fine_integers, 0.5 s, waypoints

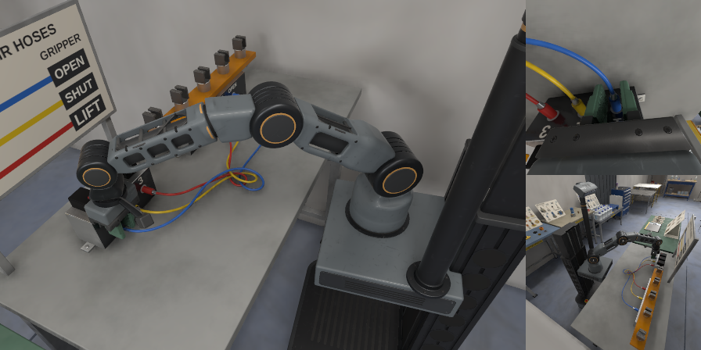R 605 271 906, 8 -1 -100, 14 99 0, 23. Base. Camera 122 696 1551, 24 -70 -68, -96 -29 -4
60468,27064,90631,2107,30530,-78,2328,0,0,0

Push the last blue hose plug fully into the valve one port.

59669,27131,93003,2115,30518,-86,7038,-9,0,4
